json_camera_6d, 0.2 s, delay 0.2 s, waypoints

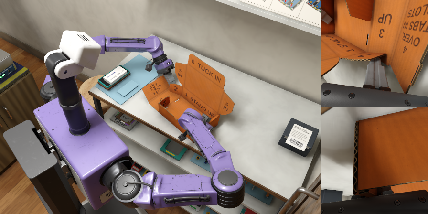R 209 91 1354, 46 19 87, -66 -58 47, 13. L 61 -109 1512, 45 87 22, -47 2 88, 0. Base. Camera 1131, 0 -64 -77
{"right": {"position": [0.209, 0.091, 1.354], "rotation": [-0.592, 0.793, 0.140, -0.664, -0.579, 0.473], "gripper": 0.013}, "left": {"position": [0.061, -0.109, 1.512], "rotation": [-0.761, 0.499, -0.414, -0.468, 0.018, 0.883], "gripper": 0.000}, "base": [0.000, 0.000, 0.000]}

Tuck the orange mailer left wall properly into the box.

{"right": {"position": [0.210, 0.091, 1.355], "rotation": [-0.594, 0.792, 0.144, -0.661, -0.582, 0.474], "gripper": 0.008}, "left": {"position": [0.051, -0.068, 1.479], "rotation": [-0.729, 0.586, -0.354, -0.444, -0.011, 0.896], "gripper": 0.000}, "base": [0.000, 0.000, 0.000]}
